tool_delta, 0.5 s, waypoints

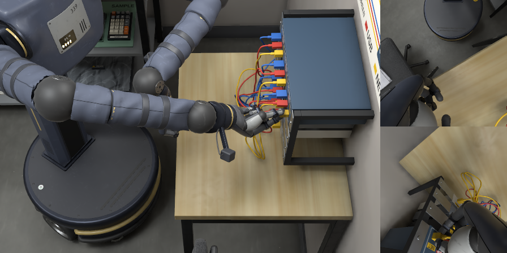R 182 1149 785, 94 -6 34, 1 99 13, 1, tips 15 35 124, 16 58 125, 7 45 65, -10 42 58, -22 41 52. L -35 1270 853, 80 60 9, 59 -80 6, 15, tips 18 -26 107, 17 -68 108, 6 -43 74, -9 -40 66, -21 -39 60. Camera 1394, -2 84 55, 100 3 0

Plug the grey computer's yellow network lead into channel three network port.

R500499489499499498526t500482501i500518500m499499513r500499508l500499506 L500500499500500500501t500500500i500500500m500500500r500500500l500500500
